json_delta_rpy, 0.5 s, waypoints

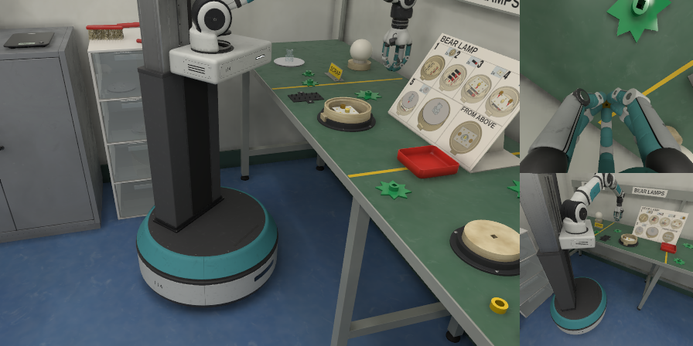R 514 544 883, 1 1 -100, -69 72 0, 12, tips 0 -13 147, 13 -4 146, 9 11 147, -8 12 147, -13 -5 147. Base. Camera 1034 -1137 1387, -48 71 -51, 82 57 2

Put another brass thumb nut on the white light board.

{"arm": {"position": {"x": 10.0, "y": -151.2, "z": 22.3}, "rotation": {"roll": 14.6, "pitch": -13.3, "yaw": -8.5}, "grip": 0.00, "thumb": {"thumb_x": 0.0, "thumb_y": 10.1, "thumb_z": -5.5}, "index": {"index_x": -12.8, "index_y": 3.5, "index_z": -7.1}, "middle": {"middle_x": -10.5, "middle_y": -10.5, "middle_z": -8.5}, "ring": {"ring_x": 8.5, "ring_y": -12.2, "ring_z": -8.2}, "little": {"little_x": 13.1, "little_y": 6.5, "little_z": -8.5}}, "base": {"forward": 0.0, "left": -0.1, "turn_left": 0.0}}
